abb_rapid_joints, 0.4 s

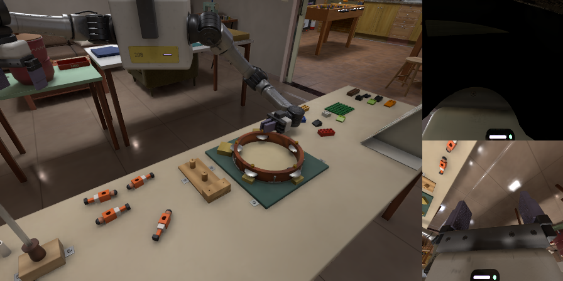R joints 106 50 -93 103 102 -97 54, 512 -259 352, 0 0 -100, 0 -100 0, 94. L joints -31 37 31 94 138 -79 83, 294 464 82, 53 -85 1, 85 53 -1, 11. Torso joints 308. Base. Camera 1088 254 574, -82 -1 -58, -1 100 0
T_ROB_R: MoveAbsJ [106.0,49.6,-92.5,102.7,102.2,-97.1,53.6], vmax, fine, tool0;
T_ROB_R: g_MoveTo 94.0;
T_ROB_L: MoveAbsJ [-31.3,37.0,30.7,94.3,137.7,-79.5,82.5], vmax, fine, tool0;
T_ROB_L: g_MoveTo 10.5;
Set_torso [307.6];
Set_base [0.0,0.0,0.0];

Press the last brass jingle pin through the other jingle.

T_ROB_L: MoveAbsJ [-31.0,36.9,30.5,93.9,137.9,-79.7,82.4], vmax, fine, tool0;
T_ROB_L: g_MoveTo 26.5;
Set_base [0.0,-0.1,0.0];
